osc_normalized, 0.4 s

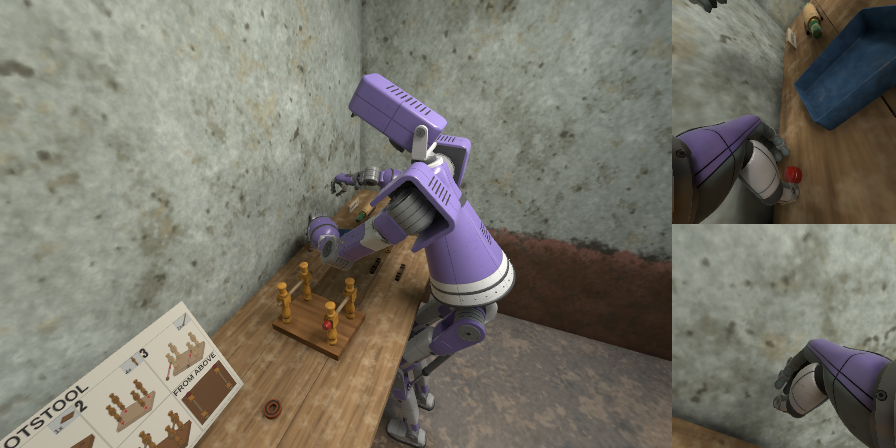R 537 -322 981, 49 -8 -87, 86 -14 50, 8, tips 15 35 124, 23 58 125, 6 58 125, -10 41 66. L 571 -119 792, 27 15 -95, -47 88 0, 41, tips 15 -19 124, 24 -75 125, 6 -74 125, -10 -40 66. Base. Camera -93 870 1583, 41 -76 -50, -89 -45 -4

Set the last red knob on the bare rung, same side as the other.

[0.000, 0.000, 0.000, 0.000, 0.000, 0.000, 0.83, 0.000, 0.000, 0.000, 0.000, 0.000, 0.000, 0.000, 0.000, 0.000, 0.000, 0.000, 0.000, 0.022, 0.010, -0.068, 0.000, 0.000, 0.000, 0.46, 0.000, -0.053, 0.000, 0.000, 0.049, 0.000, 0.000, 0.052, 0.000, 0.000, 0.000, 0.000, 0.000, 0.000, 0.000]
